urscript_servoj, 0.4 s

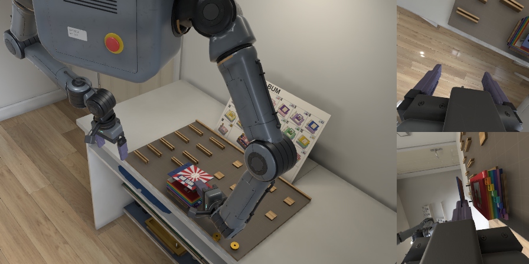R joints -28 40 -55 68 34 57 116, 128 -224 99, 68 72 -15, -7 -14 -99, 2. L joints 24 38 -114 124 12 -82 85, 93 84 165, 17 -3 -99, -22 -98 0, 94. Torso joints 718. Base. Camera -803 -502 1053, 76 24 -60, 36 -93 8
servoj([-0.4890, 0.7027, -0.9674, 1.1844, 0.6014, 0.9949, 2.0314]) # right
rq_move(250) # right
servoj([0.4160, 0.6614, -1.9861, 2.1660, 0.2032, -1.4323, 1.4755]) # left
rq_move(0) # left
set_torso([0.718])
set_base([0.000, 0.000, 0.0000])

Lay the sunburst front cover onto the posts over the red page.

servoj([-0.4664, 0.6744, -0.9650, 1.1255, 0.5836, 1.0249, 2.0312]) # right
rq_move(255) # right
servoj([0.4165, 0.6613, -1.9870, 2.1662, 0.2033, -1.4324, 1.4760]) # left
set_base([0.000, 0.000, -0.0001])
